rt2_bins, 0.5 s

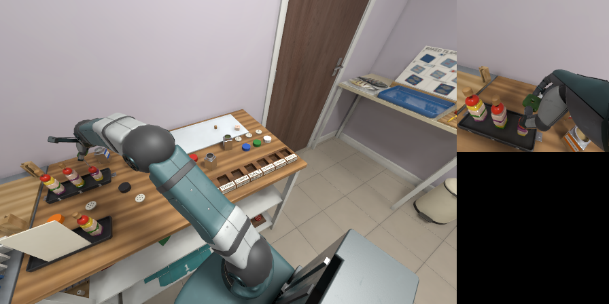R 780 232 1019, 19 50 -85, 94 -33 2, 17, tips 18 24 107, 17 67 108, 6 45 63. Base. Head -42 44. Camera 1 118 1521, 54 -48 -69, -67 -74 0

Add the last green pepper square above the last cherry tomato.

0 128 134 124 128 128 129 216 128 126 128 128 130 129 128 128 131 128 128 128 128 128
